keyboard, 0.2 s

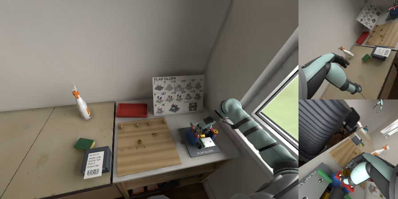R 304 544 348, 0 100 0, -98 0 -19, 19, tips 13 23 105, 18 54 106, 4 55 105. L -469 280 62, 0 100 0, -14 0 -99, 64, tips 13 -1 104, 17 -78 106, 3 -77 105. Base. Head -22 36. Camera 1400, 3 66 75, 100 -4 0

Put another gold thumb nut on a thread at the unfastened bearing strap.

R> a1 f4 k2 x15
